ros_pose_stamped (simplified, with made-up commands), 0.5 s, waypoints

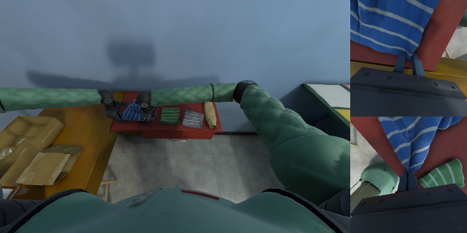R 596 159 810, 8 0 -100, 93 -35 8, 2. L 640 399 773, 2 0 -100, -100 8 -2, 19. Base. Head 0 52. Camera 138 5 1438, 61 0 -79, 0 -100 0
right_pose: {position: {x: 0.5964, y: 0.1587, z: 0.8104}, orientation: {x: 0.821, y: 0.569, z: 0.036, w: 0.023}}
right_gripper: {position: 0.0024}
left_pose: {position: {x: 0.6403, y: 0.3988, z: 0.7732}, orientation: {x: -0.679, y: 0.734, z: -0.006, w: 0.006}}
left_gripper: {position: 0.0189}
base: {forward: 0.0000, left: 0.0000, turn_left: 0.000}
head: {pan: -0.001, tilt: 0.900}

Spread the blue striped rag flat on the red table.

right_pose: {position: {x: 0.5965, y: 0.1588, z: 0.8105}, orientation: {x: 0.821, y: 0.570, z: 0.036, w: 0.023}}
right_gripper: {position: 0.0006}
left_pose: {position: {x: 0.6464, y: 0.3981, z: 0.7715}, orientation: {x: -0.677, y: 0.733, z: 0.052, w: -0.046}}
left_gripper: {position: 0.0146}
head: {pan: 0.001, tilt: 0.899}
